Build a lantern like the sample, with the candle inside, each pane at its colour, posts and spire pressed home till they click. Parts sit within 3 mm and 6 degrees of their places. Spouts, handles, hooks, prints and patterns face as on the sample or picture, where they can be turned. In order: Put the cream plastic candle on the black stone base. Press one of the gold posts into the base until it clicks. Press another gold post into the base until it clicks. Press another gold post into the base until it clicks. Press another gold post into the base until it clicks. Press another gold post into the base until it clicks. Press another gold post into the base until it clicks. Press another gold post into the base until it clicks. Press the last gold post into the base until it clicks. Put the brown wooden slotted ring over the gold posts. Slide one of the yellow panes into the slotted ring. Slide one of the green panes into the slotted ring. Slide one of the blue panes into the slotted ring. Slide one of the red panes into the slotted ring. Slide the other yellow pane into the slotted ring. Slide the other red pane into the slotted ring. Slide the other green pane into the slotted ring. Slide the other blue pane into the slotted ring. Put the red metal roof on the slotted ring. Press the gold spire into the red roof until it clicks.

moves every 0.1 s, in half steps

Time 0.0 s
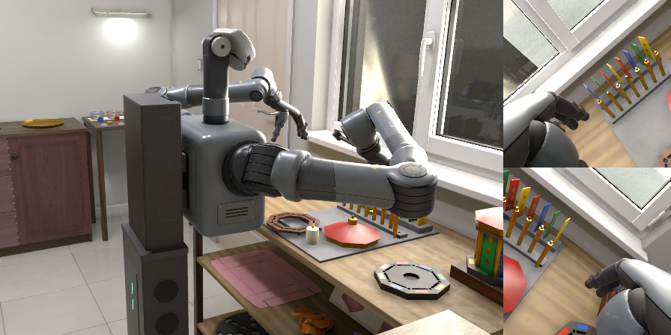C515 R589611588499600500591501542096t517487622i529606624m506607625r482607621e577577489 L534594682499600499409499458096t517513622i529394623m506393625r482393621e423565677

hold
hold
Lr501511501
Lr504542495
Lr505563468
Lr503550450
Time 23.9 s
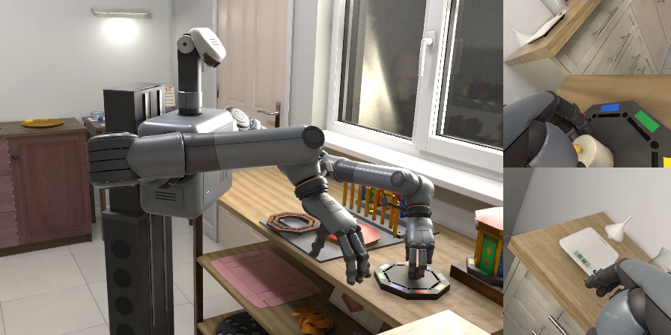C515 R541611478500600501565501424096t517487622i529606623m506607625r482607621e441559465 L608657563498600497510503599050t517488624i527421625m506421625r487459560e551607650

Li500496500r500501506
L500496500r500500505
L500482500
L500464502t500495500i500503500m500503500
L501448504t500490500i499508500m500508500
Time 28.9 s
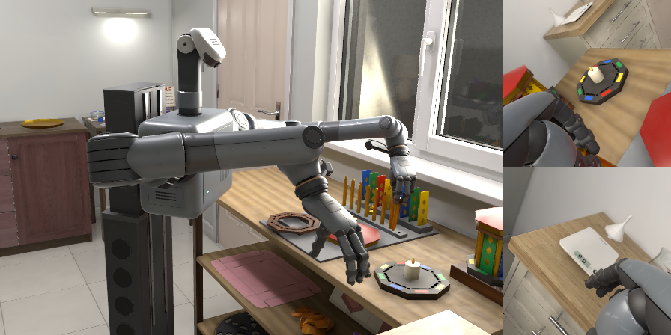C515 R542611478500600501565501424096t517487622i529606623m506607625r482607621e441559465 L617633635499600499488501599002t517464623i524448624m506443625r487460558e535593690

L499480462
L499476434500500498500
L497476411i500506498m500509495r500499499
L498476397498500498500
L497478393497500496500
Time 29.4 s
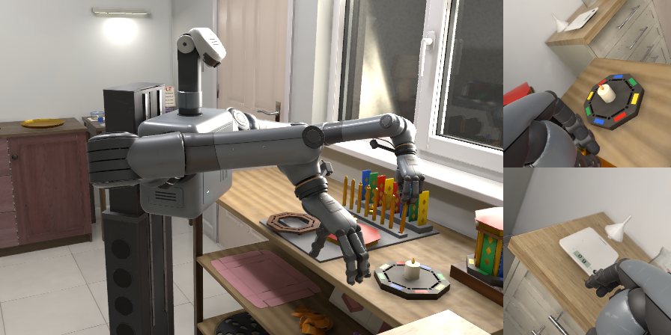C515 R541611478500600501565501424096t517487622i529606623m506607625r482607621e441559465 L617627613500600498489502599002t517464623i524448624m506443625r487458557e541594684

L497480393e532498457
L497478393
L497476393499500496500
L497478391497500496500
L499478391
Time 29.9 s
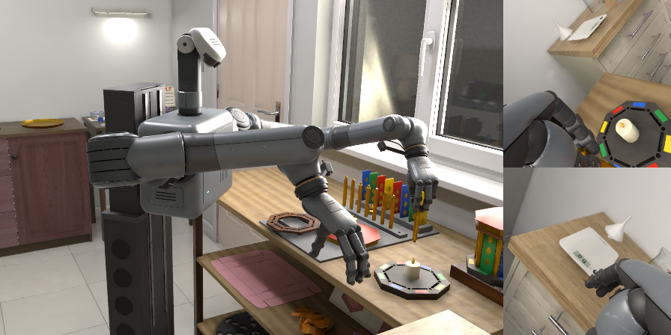C515 R541611478500600501565501424096t517487622i529606623m506607625r482607621e441559465 L616621583502600497489503599002t517464623i524448624m506443625r487458557e550593669

L499480395497500496500
L498482401
L497488408
L497506424
L497526436497500496500
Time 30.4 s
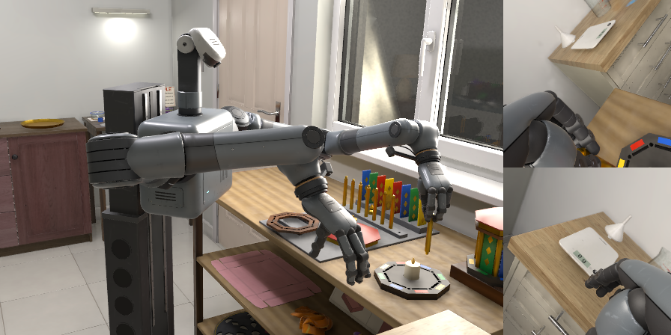C515 R541611478500600501565501424096t517487622i529606623m506607625r482607621e441559465 L615619559504600497489504599002t517464623i524448624m506443625r487458557e556592651

L499548436
L499560436
L499558454500500498500e497514468
L499546476
L499526494
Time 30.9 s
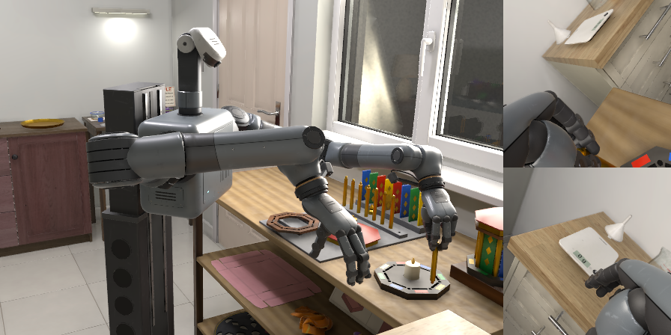C515 R541612478500600501565501424096t517487622i529606623m506607625r482607621e441558465 L614633547505600496489504599002t517464623i524448624m506443624r487458557e555596641

hold
hold
hold
L500508498500502502500
L500516498501502504500
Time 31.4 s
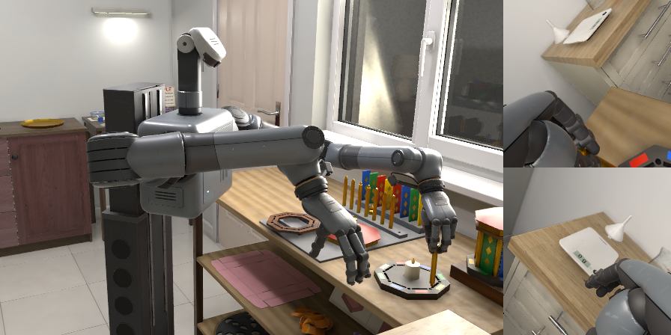C515 R541611478500600501565501424096t517487622i529606623m506607625r482607621e441558465 L615634547504600496490505599002t517464623i524448624m506443624r487458557e555597641

L498518500
L500518500
L500512500
hold
hold
hold
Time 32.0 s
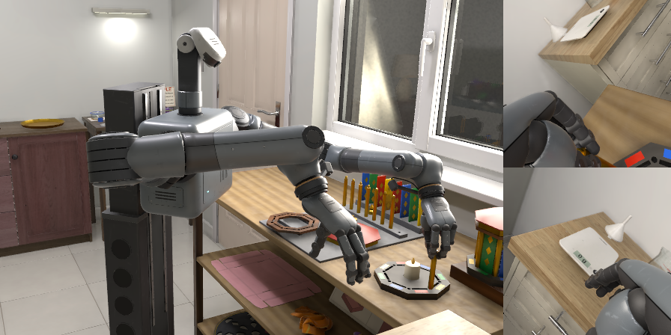C515 R541611478500600501565501424096t517487622i529606623m506607625r482607621e441558465 L614638547504600496490504599002t517464623i524448624m506443625r487458557e555598640

L500510500t502479491i499509496m500513493r500499500
L500518500t503473488i499512495m500516491
L498524500
L500530502t503473488i499512495m500517491
L501532504
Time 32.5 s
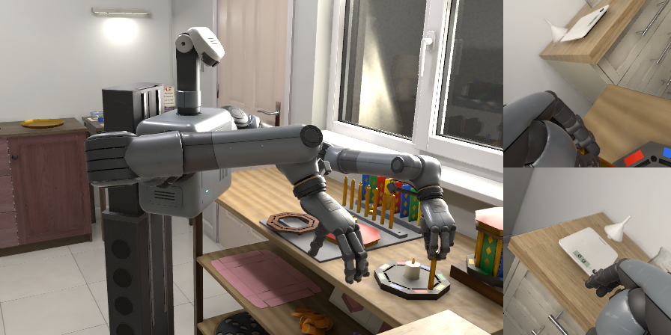C515 R541611478500600500565500424096t517487622i529606623m506607625r482607621e441558465 L614639547505600495490506599000t517463623i524450623m506443624r486457557e555599640

Li499512494m500515493
hold
hold
L502510500
L502492500
L502490500
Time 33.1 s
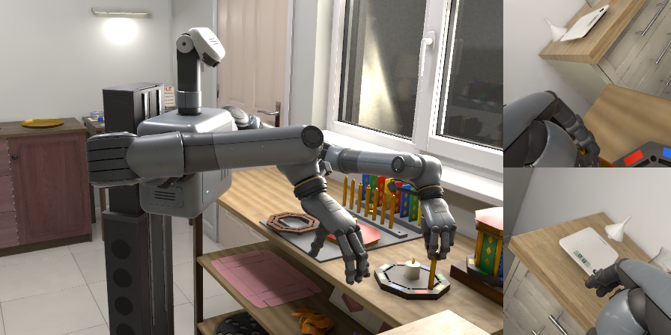C515 R541612478500600501565501424096t517487622i529606623m506607625r482607621e441558465 L614638547504600496490504599000t517463623i524450623m506443624r486457557e555599640

L500492500
hold
L498492500
hold
hold
L498496502t502486495i500506497m500508496
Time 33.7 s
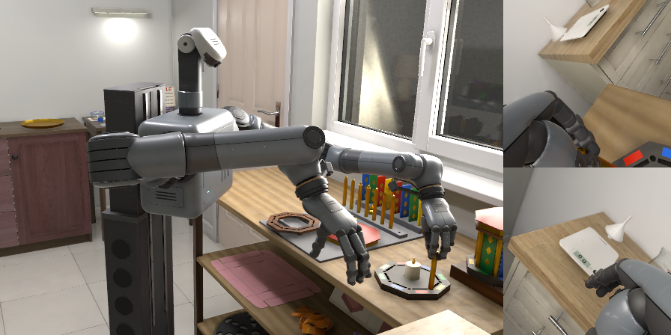C515 R542611478500600501565501424096t517487622i529606623m506607625r482607621e441558465 L615638547504600496490504599000t517462623i524450623m506442625r486457557e555599640

L498498502t500499500i500501500m500501500
Lt500501500i500499500m500499500
L500500500t500501500i500499500m500499500
R500500502 L500500500t500502499i500498499m500499499
Lt500502499i500497499m500498499
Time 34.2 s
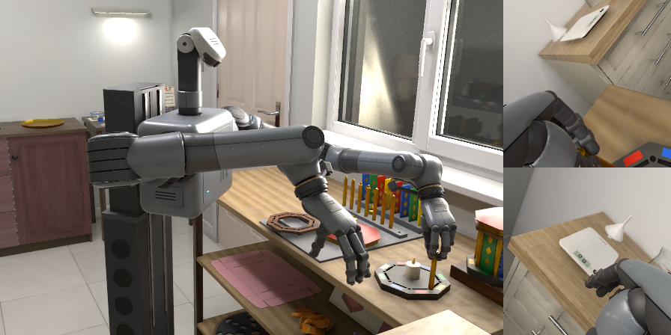C515 R541611478500600501565501424096t517487622i529606623m506607625r482607621e441558465 L614638547504600496490504599005t517465623i524447623m506439625r486457557e555599640

Lt500509500i501487500m500492499r500501504
Lt500510501i502482501m500489499r500501505
R498500500 Li501484501m500493500r500501505
Li501494501m500498500r500501505
L498498498r500501504
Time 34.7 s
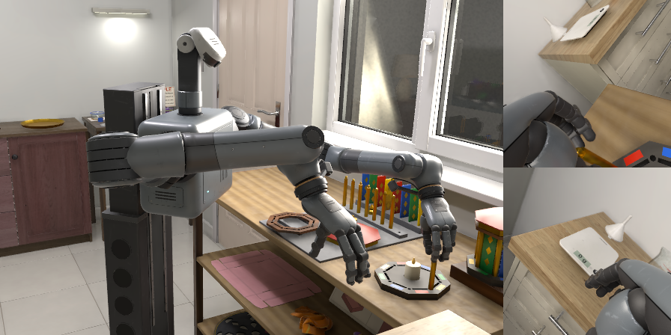C515 R541611478500600501565501424096t517487622i529606623m506607625r482607621e441558465 L615638547504600496490504599029t517475623i526430624m506430624r487459564e555599640

L498482498m500501500r500501504
L500464500i500501500
L501454506500502500500
L500454514
L499462538500502502500
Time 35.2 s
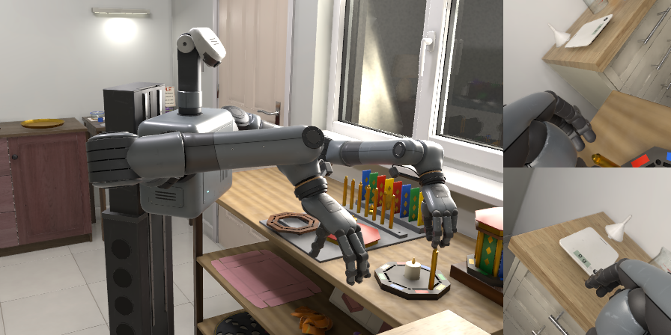C515 R541612478500600501565501424096t517487622i529606623m506607625r482607621e441558465 L614628549504600496491504599028t517476623i526431624m506431624r487460567e556595641

R500498500 L501474564500504502500
L503486591500506502500e493496568
L502494603500506502500e489496576
L503498607502506502500
R500500500 L501498607502506502500
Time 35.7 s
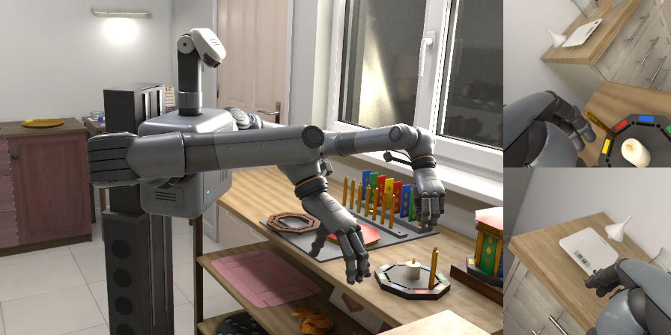C515 R541611478500600501565501424096t517487622i529606623m506607625r482607621e441559465 L615625574503600496496504600028t517476623i526431624m506431624r487460567e553595659

L501498607502506502500
L503498607500506502500
L503498607500506502500
L503500607502506502500
L501498605503506504500
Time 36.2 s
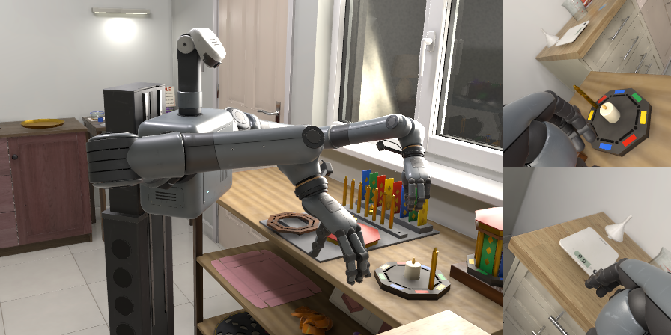C515 R541611478500600501565501424096t517487622i529606623m506607625r482607621e441559465 L616625604502600497501503600028t517476623i526431624m506431624r487460567e547594675

L501498605503506504500e476480544
L503498607502506502500e477480540
L503498607502506502500
L503498607500506502500
L503498605500506502500
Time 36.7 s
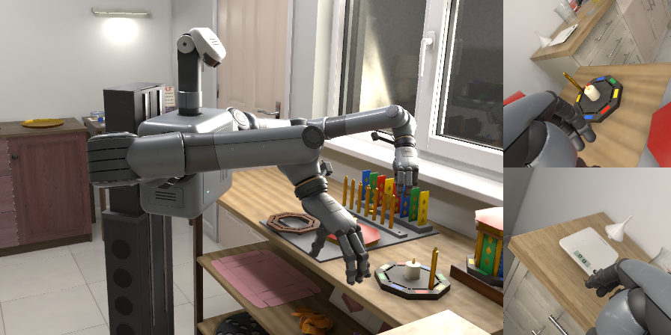C515 R541611478500600501565501424096t517487622i529606623m506607625r482607621e441558465 L617624633500600497507503600028t517476623i526431624m506431624r487460567e540590685

L501504595502504502500
L501508581502504502500
L502518554
L502524528
L499516510502502500500
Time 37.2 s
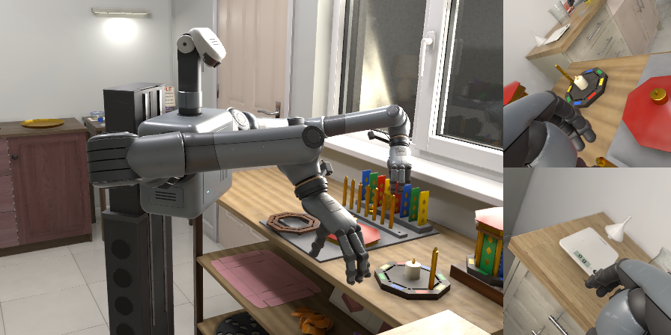C515 R541611478500600501565501424096t517487622i529606623m506607625r482607621e441558465 L618628648499600498509502600028t517476624i526431624m506431624r487460567e538590688

hold
L500500498
hold
L500504500
L500520500
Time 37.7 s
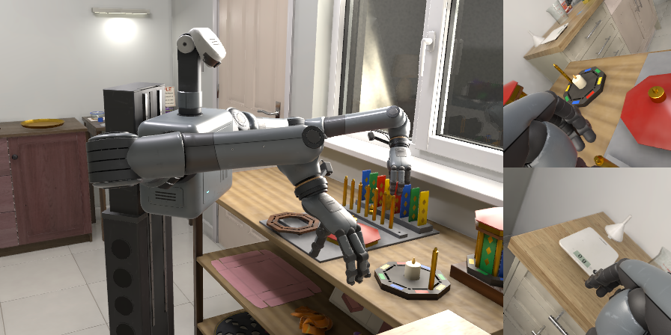C515 R541611478500600501565501424096t517487622i529606623m506607625r482607621e441558465 L618629648500600498510502599028t517476623i526431624m506431624r487460567e538590688

L502538500500498502500
L502542500
L500536498500500500500t500497500i500502500m500502500
L500522500t500495500i500504500m500505500
L500508500
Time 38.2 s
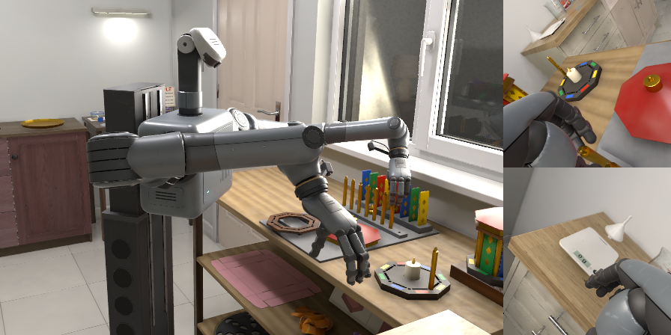C515 R541611478500600501565501424096t517487622i529606623m506607625r482607621e441558465 L618638648499600498509502600022t517472624i525433624m506434624r487460567e538593687

Lt500496500i500504500m500505500
Lt500496500i500504500m500505500
Lt500496500i500504500m500505500
Lt500496500i500504500m500505500
Lt500496500i500504500m500505500
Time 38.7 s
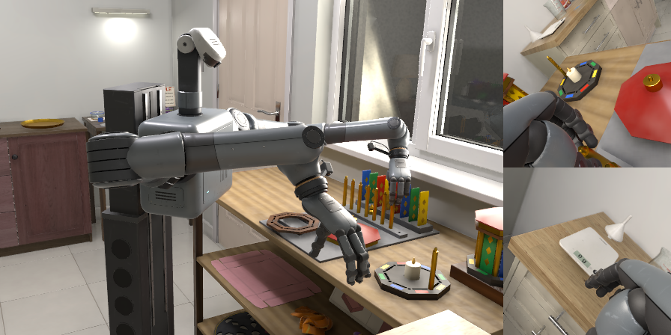C515 R541611478500600501565501424096t517487622i529606623m506607625r482607621e441558465 L618638648499600499509502600009t517466624i525439624m506442625r487460567e538593687

Lt500496500i500504500m500505500
Lt500496500i500504500m500505500
Lt500498499i500501499m500501499
Lt501492497i500503499m500502498r500500498
L500490500t502486495i500506498m500505497r500500497
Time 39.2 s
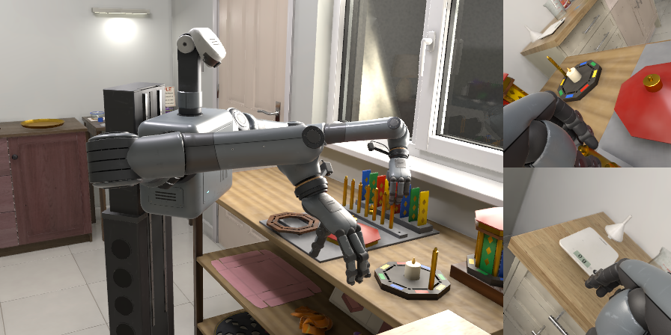C515 R541611478500600501565501424096t517487622i529606623m506607625r482607621e441558465 L618638648499600499509502600005t517464623i525441625m506445624r487460566e538593687

L498480500t502485495i499507498m500506497r500500497
L498474500i499508497m500506497r500500497e503486504
L500474500i499509497r500500497e501482504
L500482500r500500497e502490502
Lr500500497
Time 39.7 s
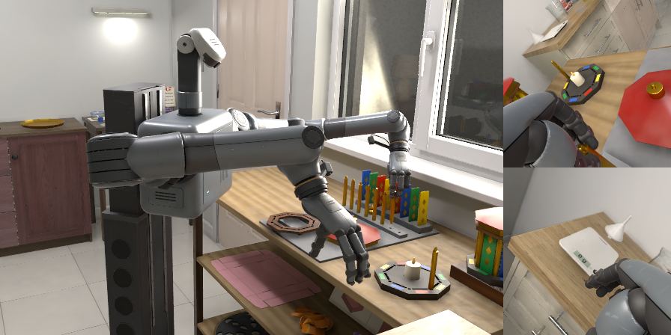C515 R541611478500600501565501424096t517487622i529606623m506607625r482607621e441559465 L618632648499600499509502600003t517463623i525441625m506446624r487460561e538590688

hold
Lr500499497
L500498500
L499484494
L498468486m500505498r500499499
L495462462
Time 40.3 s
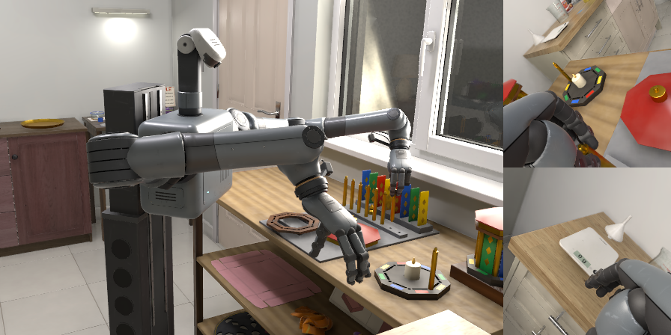C515 R542611478500600501565501424096t517487622i529606623m506607625r482607621e441559465 L618629647499600499509502600003t517463623i525441625m506446624r487458557e538590688

L491466435498500500500
L487476411
L486484401
L485488397498500502500e517504477
L485488397
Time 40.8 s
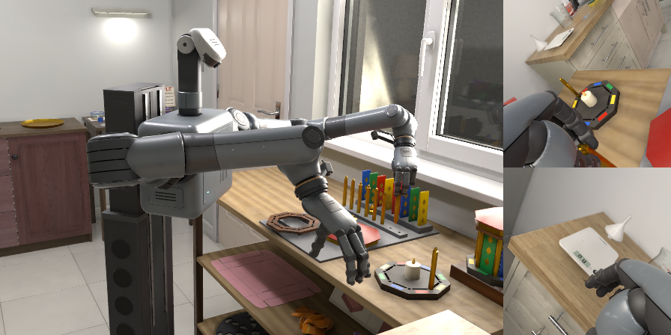C515 R541611478500600501565501424096t517487622i529606623m506607625r482607621e441559465 L614623624498600498509502600003t517463623i525441625m506446624r486458557e542590684

L483488397498500500500
L483490397
L485490397496500501500
L485488397
L485488397
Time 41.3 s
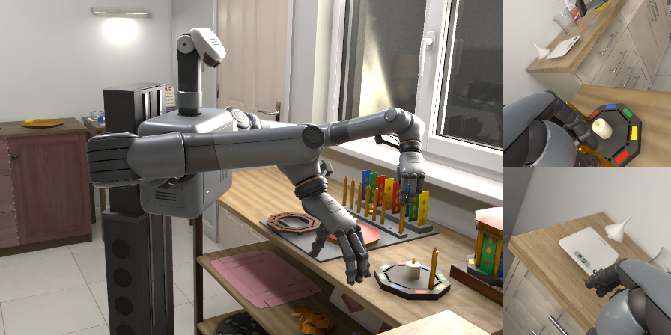C515 R541611478500600501565501424096t517487622i529606623m506607625r482607621e441559465 L610620595497600496510504599003t517463623i525441625m506446624r487458557e548593673

L485488397e525500448
L483490397498500500500e525496446
L484490399496500501500e522498442
L486492405e518498443
L487498411e516496443
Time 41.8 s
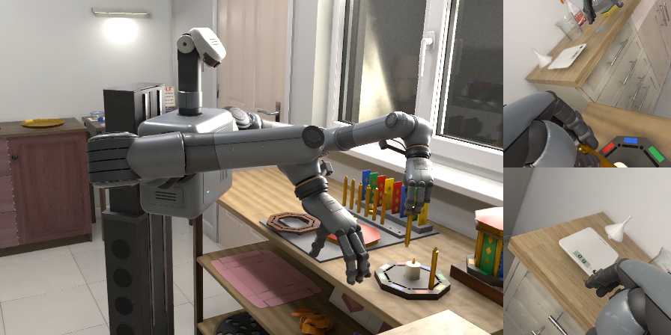C515 R541611478500600501565500424096t517487622i529606623m506607625r482607621e441558465 L605617568497600495510505599003t517463623i525441625m506446624r487458557e554592657

L489512425498500500500
L491526439
L492546445
L492560443
L494560458498500500500t500487495
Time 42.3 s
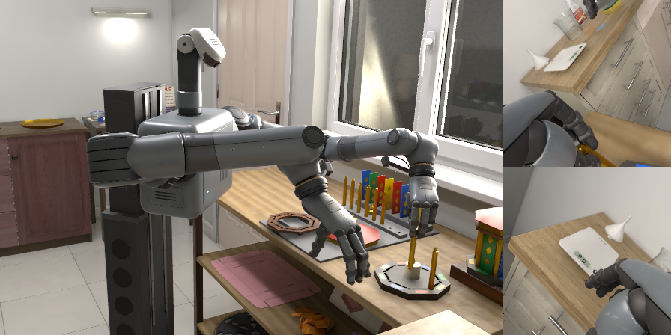C515 R541611478500600501565501424096t517487622i529606623m506607625r482607621e441558465 L603627550496600495510506599003t517463623i525441625m506446624r487458557e556595645

L497548480
L497528496
hold
hold
L500498500
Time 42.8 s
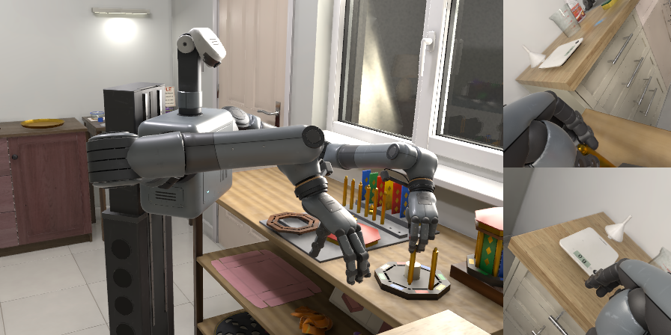C515 R541611478500600501565501424096t517487622i529606623m506607625r482607621e441558465 L602633547496600494510507599003t516463623i525441625m506445624r486458557e555598643

hold
L500506500498502498500
L498514500495502497500t502487496i499509497
L498520500
L500520500
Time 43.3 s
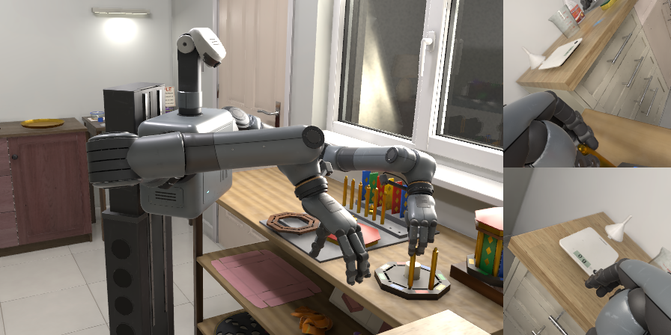C515 R541611478500600501565501424096t517487622i529606623m506607625r482607621e441558465 L602636547497600492511508599003t516463623i525442625m506445624r486458557e554600644

L500512500
hold
hold
hold
L500496500
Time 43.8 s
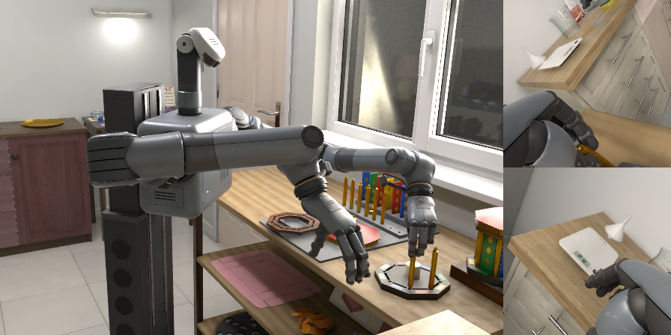C515 R541611478500600501565500424096t517487622i529606623m506607625r482607621e441558465 L602636547498600491511509599003t516463623i525442625m506446624r486458557e554601644

L500486500
L500484500
hold
hold
hold
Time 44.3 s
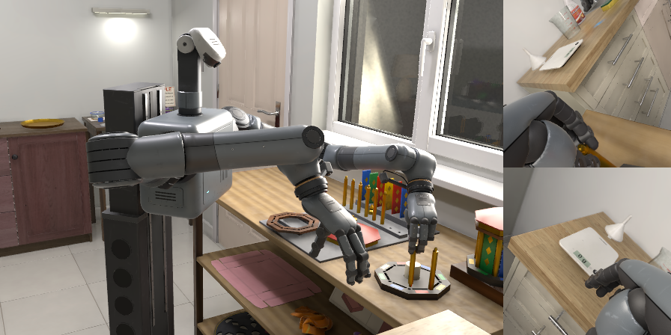C515 R541611478500600501565501424096t517487622i529606623m506607625r482607621e441558465 L602634547497600492511508599003t516463623i525442625m506445624r487458557e554600644

hold
hold
L500504500
L500506500
Lt503487496i499510496
L500502500
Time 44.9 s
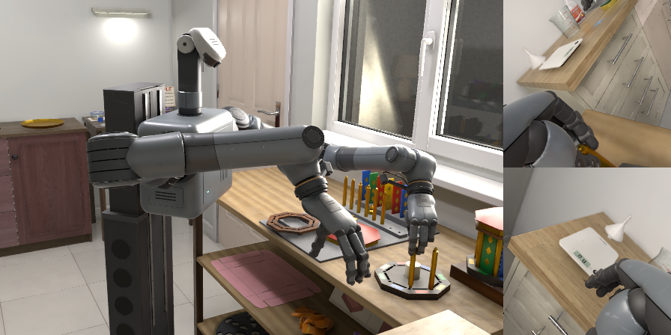C515 R541611478500600501565501424096t517487622i529606623m506607625r482607621e441558465 L602635547497600492511508599003t516463623i525442625m506445624r487458557e554600644

hold
hold
L500498500504500499500
L500500500508500499500
L498508500m500504498
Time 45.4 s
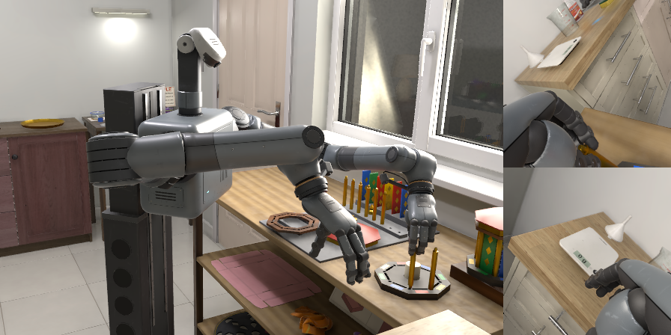C515 R541611478500600501565501424096t517487622i529606623m506607625r482607621e441558465 L602635547498600495511506599003t517463623i524442624m506446624r487458557e555599643

L498518500
hold
L500504500
hold
hold
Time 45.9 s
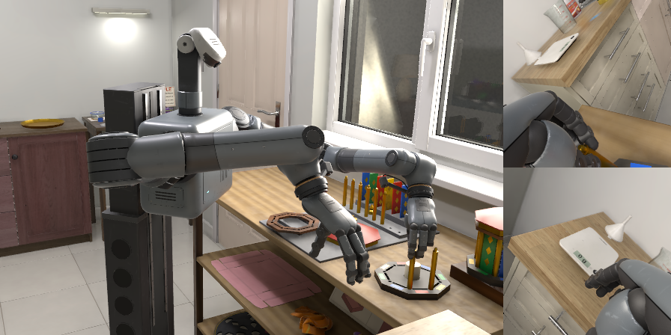C515 R541611478500600501565501424096t517487622i529606623m506607625r482607621e441558465 L602637547498600495511505599003t517463623i525442624m506446624r487458557e554600643

L500508500t503479492i499513495m500507497
L500518500t504473488i499516493m500510495
L500524502i499517493
L500530502502502502500t505473487i499518492m500511494
L500530502m500511495
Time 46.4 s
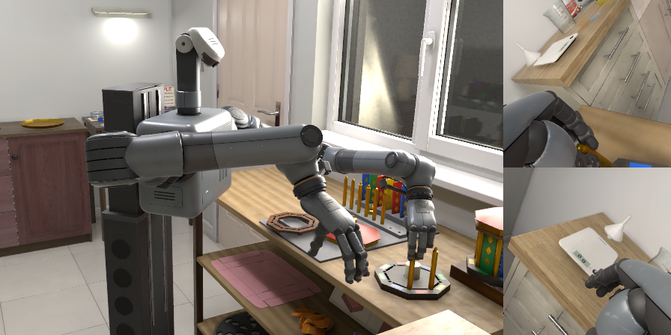C515 R541611478500600500565500424096t517487622i529606623m506607625r482607621e441558465 L602639547498600495511505599001t517462623i524442624m506446623r487458557e554601642

Lt504472487i499515494m500513493
hold
hold
L500508502
L500492502
L500490500e505488503
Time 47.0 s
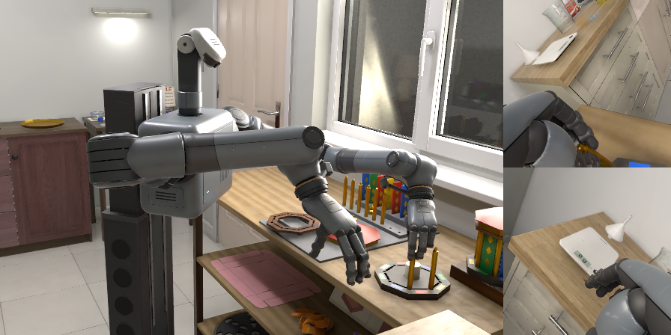C515 R542612478500600501565501424096t517487622i529606623m506607625r482607621e441559465 L602638547497600496511504599001t517461623i525442624m506446624r487458557e554600642

hold
hold
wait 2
L500496500t503479491i499512495m500510495
L498498500t501493498i500504499m500503499
L498498502t500501500i500499500m500499500
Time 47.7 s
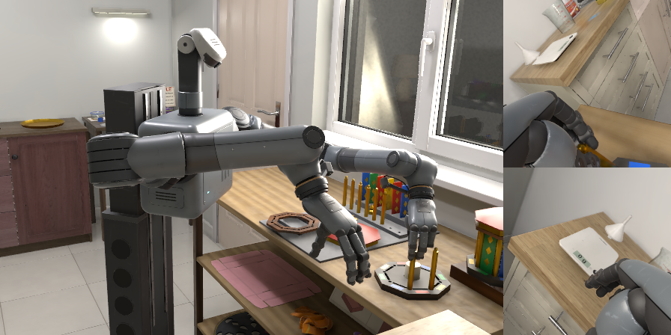C515 R542611478500600501565501424096t517487622i529606623m506607625r482607621e441559465 L602638547497600496511504599002t517462623i525441625m506446624r486458557e555599643

L498498500t500501500i500499500m500499500
Lt500501499i500499499m500499499
L498500500t500502500i500498500m500498500
Lt500505500i501495500m500492500r500501501
Lt500511500i501490500m500486500r500501505
Li501493500m500486500r500502506
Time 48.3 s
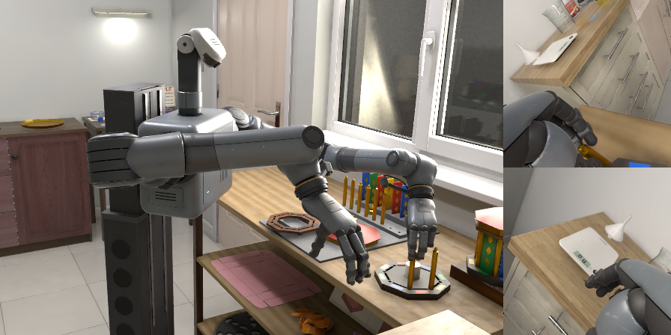C515 R541611478500600501565501424096t517487622i529606623m506607625r482607621e441559465 L602638547497600496511504599017t517469623i525434625m506437624r487459559e555599643

Lt500506500i500497500m500493500r500501506
L500498500m500499500r500501505
L500482500t500501501m500502500
L500464500r500500502
L501454504
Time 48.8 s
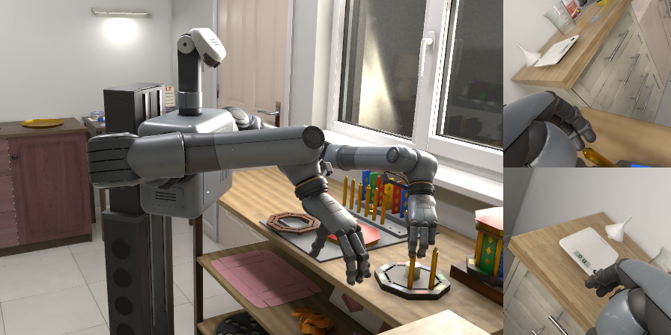C515 R541611478500600501565501424096t517487622i529606623m506607625r482607621e441559465 L602634547497600496512504599028t517476624i526431625m506431624r487460566e555598643

L500454512
L503464536500498500500
L507474562
L508488586
L508494600
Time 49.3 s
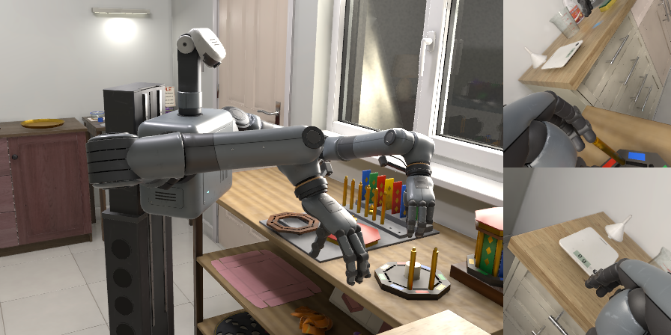C515 R541611478500600501565501424096t517487622i529606623m506607625r482607621e441559465 L603626559498600496511504599028t517476624i526431625m506431624r487460566e554596653

L509498606502500500500e480496576
L509498606e478492572
L508498602e475492566
L508498602
L509498604502500500500
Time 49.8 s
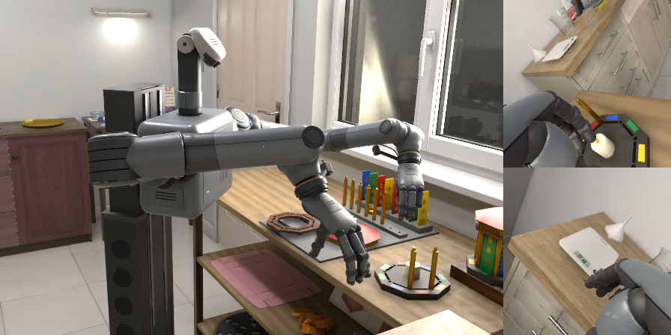C515 R541611478500600501565501424096t517487622i529606623m506607625r482607621e441558465 L606625588498600496510504599028t517476624i526431625m506431624r487460566e548595672

L509498604
L509498604
L511498604
L511498604
L509498604502500500500
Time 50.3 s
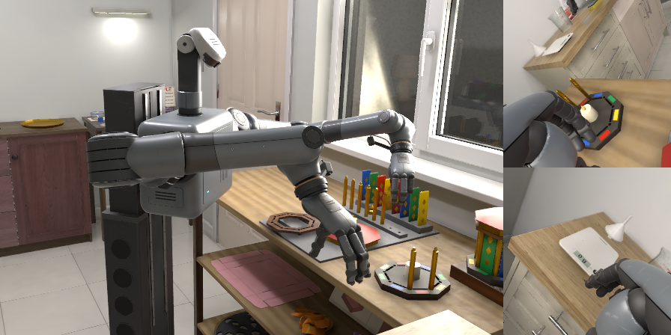C515 R541611478500600501565501424096t517487622i529606623m506607625r482607621e441558465 L609625616499600496510504599028t517476624i526431625m506431624r487460566e540592685

L509498604e475480534
L509496606e478476529
L511496604502500500500
L508500602
L507504594
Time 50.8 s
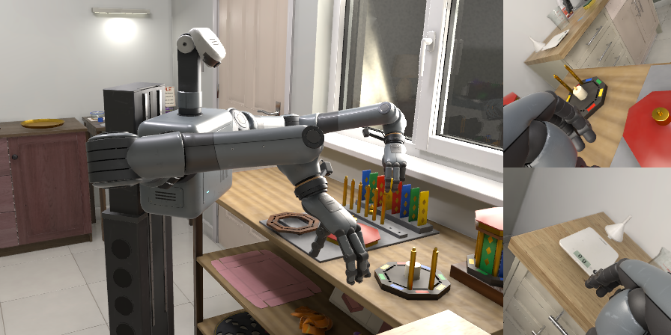C515 R541611478500600501565501424096t517487622i529606623m506607625r482607621e441558465 L612624645500600497510503599028t517476624i526431625m506431624r487460566e534588693

L507508580
L505518552
L504522526502498500500
L501516508
L500506502502500500500
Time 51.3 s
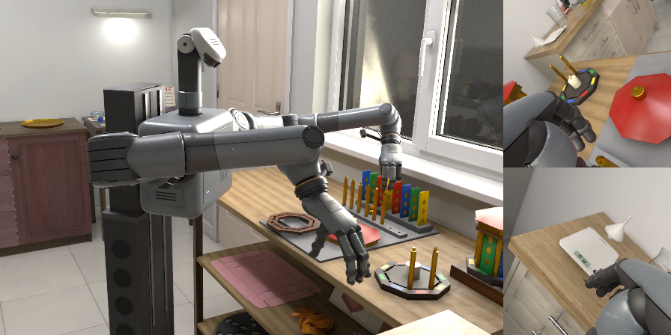C515 R541611478500600501565501424096t517487622i529606623m506607625r482607621e441558465 L613628657500600498509502600028t517476624i526431625m506431624r487460566e533588694

hold
hold
L500520500
L500540500502500502500
L498544500
